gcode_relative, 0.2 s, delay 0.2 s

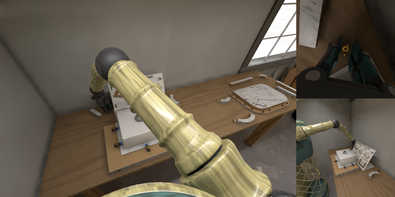R 915 57 869, 10 -11 -99, 65 -75 14, 25. Base. Head -19 41. Camera 130 -27 1609, 71 -24 -66, -32 -95 0

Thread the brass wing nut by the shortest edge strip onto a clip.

G91 G1 X0.1 Y-0.2 Z-0.4 A0.0 B0.0 C0.0 S0.0
